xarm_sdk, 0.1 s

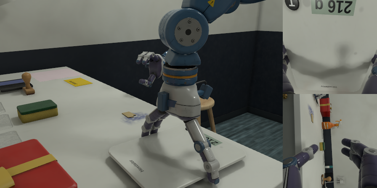R 695 77 80, 34 94 2, -1 -2 100, 51, tips 0 -35 145, 12 33 146, -12 33 146. L 564 484 8, 2 0 -100, -67 74 -1, 126, tips 0 93 133, 12 -91 135, -12 -91 135. Camera 555 913 269, 16 -94 -30, -99 -17 -1
right.set_servo_cartesian([694.9, 77.1, 80.3, 88.8, 0.0, 160.1])
right.set_gripper_position(345)
right.move_thumb(0.0, -34.8, 145.3)
right.move_index(11.5, 33.5, 146.5)
right.move_middle(-11.5, 33.5, 146.5)
left.set_servo_cartesian([563.8, 483.6, 8.5, -179.4, 0.6, -138.0])
left.set_gripper_position(850)
left.move_thumb(0.0, 93.0, 133.1)
left.move_index(11.5, -91.4, 134.8)
left.move_middle(-11.5, -91.2, 135.1)

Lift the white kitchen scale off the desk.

right.set_servo_cartesian([694.3, 76.7, 81.1, 88.7, 0.1, 160.1])
right.set_gripper_position(348)
right.move_thumb(0.0, -34.7, 145.5)
right.move_index(11.5, 33.8, 146.5)
right.move_middle(-11.5, 33.8, 146.5)
left.set_servo_cartesian([539.4, 465.5, 7.1, -179.3, 0.5, -135.8])
left.move_thumb(0.0, 75.2, 142.4)
left.move_index(11.5, -78.4, 141.8)
left.move_middle(-11.5, -78.3, 141.9)
